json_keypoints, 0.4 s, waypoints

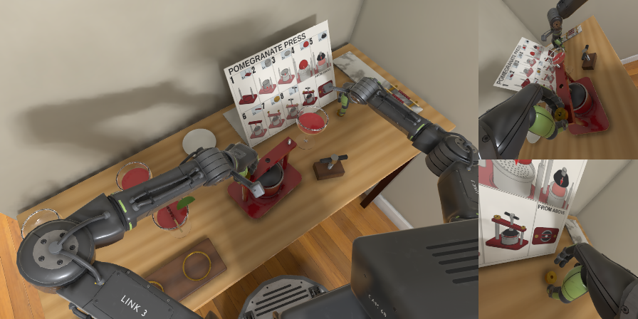R 658 -390 52, 1 1 -100, 85 -52 0, 46, tips 15 16 124, 23 77 125, 6 78 126, -10 40 66, -21 39 59. L 443 69 193, 1 0 -100, -61 79 0, 21, tips 16 -28 124, 24 -64 125, 6 -63 125, -10 -43 56, -22 -42 51. Base. Camera 96 190 915, 48 -15 -87, -33 -94 -2
{"right": {"points": [656.9, -391.1, 172.2, 629.8, -373.1, 52.0, 686.1, -407.6, 52.3], "thumb": [14.7, 16.2, 124.2], "index": [23.3, 77.0, 125.5], "middle": [6.4, 77.6, 125.6], "ring": [-9.9, 40.0, 66.2], "little": [-21.3, 39.1, 59.2]}, "left": {"points": [442.2, 69.3, 312.7, 430.4, 85.4, 192.6, 455.5, 53.0, 192.8], "thumb": [16.3, -27.7, 124.3], "index": [24.0, -64.3, 125.1], "middle": [5.7, -62.9, 125.4], "ring": [-9.9, -43.4, 55.8], "little": [-21.8, -41.8, 51.1]}, "base": [0.0, 0.0, 0.000]}

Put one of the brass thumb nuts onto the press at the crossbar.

{"right": {"points": [656.9, -391.3, 172.1, 629.8, -373.4, 52.0, 686.1, -407.8, 52.2], "thumb": [14.7, 16.3, 124.2], "index": [23.1, 77.4, 125.4], "middle": [6.8, 78.4, 125.6], "ring": [-10.0, 39.9, 66.2], "little": [-21.2, 38.8, 58.4]}, "left": {"points": [442.7, 70.2, 311.9, 442.1, 82.6, 191.8, 445.6, 56.5, 192.0], "thumb": [14.4, -45.7, 118.3], "index": [22.0, -55.3, 122.1], "middle": [5.7, -54.0, 121.4], "ring": [-10.0, -43.6, 55.4], "little": [-21.2, -41.3, 51.8]}}
